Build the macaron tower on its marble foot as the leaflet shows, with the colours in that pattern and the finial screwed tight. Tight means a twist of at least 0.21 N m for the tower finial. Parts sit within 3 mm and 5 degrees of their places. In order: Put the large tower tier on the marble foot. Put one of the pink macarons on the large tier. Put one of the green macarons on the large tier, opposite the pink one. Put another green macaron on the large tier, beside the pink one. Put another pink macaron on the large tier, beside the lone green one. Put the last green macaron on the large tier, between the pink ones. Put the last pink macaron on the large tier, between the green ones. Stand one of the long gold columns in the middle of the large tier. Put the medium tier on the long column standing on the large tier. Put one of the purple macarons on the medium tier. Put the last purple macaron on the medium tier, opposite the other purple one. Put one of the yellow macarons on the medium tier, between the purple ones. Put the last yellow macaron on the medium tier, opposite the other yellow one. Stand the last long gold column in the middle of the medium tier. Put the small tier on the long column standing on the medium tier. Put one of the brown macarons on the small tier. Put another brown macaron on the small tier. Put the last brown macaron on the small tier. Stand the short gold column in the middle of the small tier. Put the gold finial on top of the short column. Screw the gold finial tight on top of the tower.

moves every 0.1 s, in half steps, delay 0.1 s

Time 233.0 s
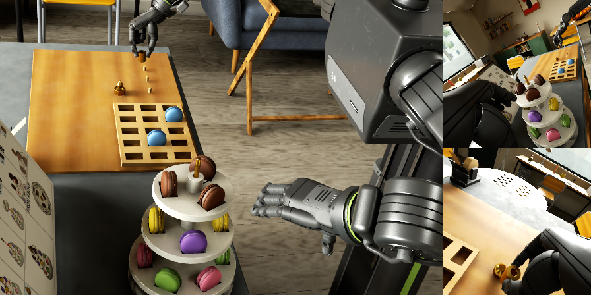C535 R473671585506597474402501483008t513524604i513551606m505537556r492534550l482534546e561607625 L544628394496593536579525444081t513510603i518411604m503410605r489410602l476412586e629621378

R544450336498468498500
R544450336498470498500
R544452336498472498500e431498476
R544450336498474498500e420494467
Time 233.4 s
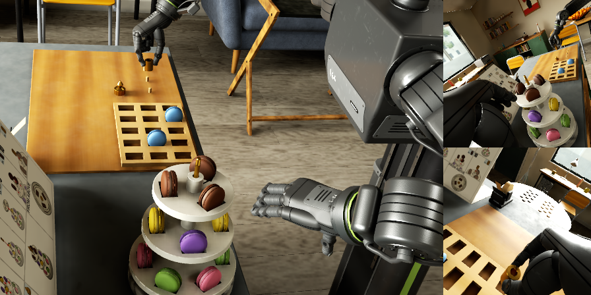C535 R480663560511596476406502465008t513524604i513551606m505537556r492534550l482534546e555607624 L544628394496593536579525444081t513510603i518411604m503410605r489410602l476412586e629621378

R544450338498474500500e408490457
R542450338498476500500e401488446
R541450340498476500500
R541450340498478500500
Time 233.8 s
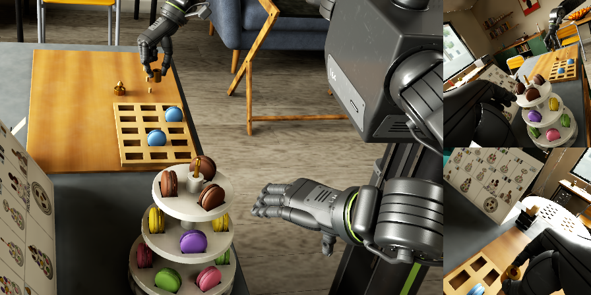C535 R486655534515596478412503453008t513524604i513551606m505537556r492534550l482534546e542606618 L544628394496593536579525444081t513510603i518411604m503410605r489410602l476412586e629621378

R543448340498478500500
R541448340498478500500e394474394
R541446340498480500500
R541446342498480500500
